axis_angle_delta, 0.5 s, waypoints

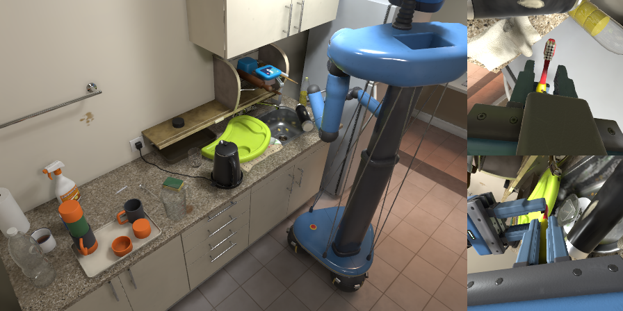R 476 66 1053, 19 95 -26, 59 -32 -74, 11. L 479 110 1047, 58 -37 -72, 78 1 62, 30. Base. Camera -1227 977 2167, 75 -15 -65, -20 -98 0

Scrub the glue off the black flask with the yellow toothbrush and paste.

right position: 0.5 -0.3 -0.5; rotation: -0.43 -0.88 0.18 7.4; gripper: 0.1
left position: -1.7 1.8 3.1; rotation: 0.48 -0.02 -0.88 6.2
